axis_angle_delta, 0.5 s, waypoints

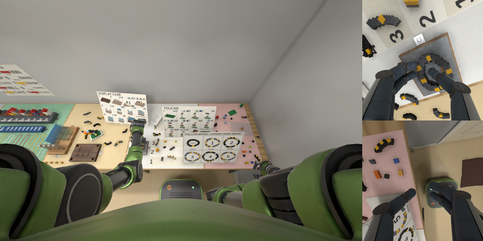R 223 -501 133, 0 0 -100, -100 5 0, 26, tips 0 -22 145, 12 21 147, -12 21 147. L 444 328 51, 2 -1 -100, -86 50 -2, 23, tips 0 20 146, 12 -20 147, -12 -20 147. Base. Head 0 59. Camera 101 -1 1006, 51 0 -86, 0 -100 0

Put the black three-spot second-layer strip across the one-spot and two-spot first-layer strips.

right position: 0.6 -0.7 -0.3; rotation: -0.19 -0.07 0.98 14.6; gripper: 2.6; thumb: 0.0 0.0 0.0; index: 0.0 0.0 0.0; middle: 0.0 0.0 0.0
left position: 0.3 0.3 3.1; rotation: 0.06 0.09 -0.99 6.9; gripper: 2.2; thumb: 0.0 0.0 0.0; index: 0.0 0.1 0.0; middle: 0.0 0.1 0.0
base: 0.0 0.0 0.0
